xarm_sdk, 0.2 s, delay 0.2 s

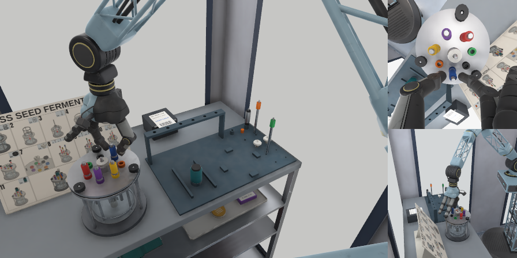R 614 424 220, 2 6 -100, 50 86 6, 27, tips 0 -26 176, 30 124 158, 0 24 178, -30 121 160. Camera 2 285 690, 81 -12 -58, -16 -99 -1
arm.set_servo_cartesian([614.3, 424.1, 220.4, 176.8, -0.7, 150.1])
arm.set_gripper_position(149)
arm.move_thumb(0.0, -26.3, 175.6)
arm.move_index(30.3, 124.0, 157.7)
arm.move_middle(0.0, 23.7, 177.6)
arm.move_ring(-30.3, 120.9, 160.4)

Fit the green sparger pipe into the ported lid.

arm.set_servo_cartesian([613.9, 420.5, 251.7, 176.8, -0.7, 150.1])
arm.set_gripper_position(171)
arm.move_thumb(0.0, -28.3, 175.6)
arm.move_index(30.3, 125.4, 156.3)
arm.move_middle(0.0, 25.7, 177.6)
arm.move_ring(-30.3, 125.7, 156.6)
